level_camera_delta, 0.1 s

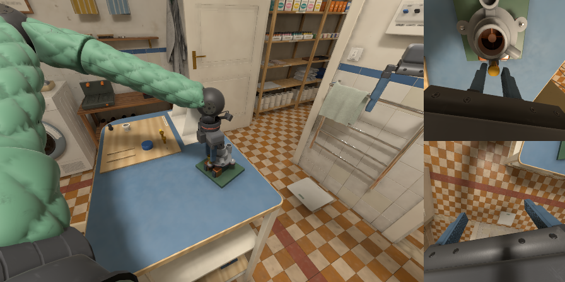R 404 157 313, 0 100 0, -77 0 64, 110. L -6 409 474, 0 100 0, 46 0 -89, 28. Base. Head 26 36. Camera 1372, 0 59 81, 100 0 0

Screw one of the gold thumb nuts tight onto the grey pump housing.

R500500500500500500500 L500500500500500500507 B500500500
